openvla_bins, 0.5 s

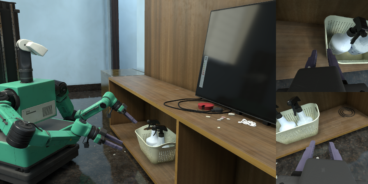R -92 275 1290, 85 45 26, 3 47 -88, 36. L -23 191 1612, 72 67 18, 31 -9 -95, 26. Camera 719, 0 -98 -21

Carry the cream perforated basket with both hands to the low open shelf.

done
